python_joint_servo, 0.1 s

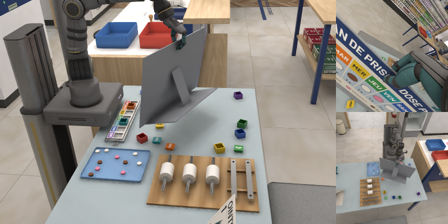R joints 72 2 72 87 -15 66 28, 485 -32 1210, -11 6 -99, 90 -42 -13, 0, tips 14 32 104, 18 42 105, 6 43 103. Torso joints 581. Base. Camera 665 -1292 1682, -16 84 -51, 99 15 -5
arm.servo_j([1.258, 0.039, 1.258, 1.517, -0.259, 1.146, 0.483])
arm.gripper.move(0.000)
arm.move_thumb(0.014, 0.032, 0.104)
arm.move_index(0.018, 0.042, 0.105)
arm.move_middle(0.006, 0.043, 0.103)
torso.move(0.581)
base.move(0.000, 0.000, 0.000)

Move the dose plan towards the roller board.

arm.servo_j([1.344, -0.072, 1.168, 1.551, -0.161, 1.155, 0.484])
arm.move_thumb(0.019, 0.064, 0.086)
arm.move_index(0.015, 0.024, 0.096)
arm.move_middle(0.004, 0.034, 0.098)
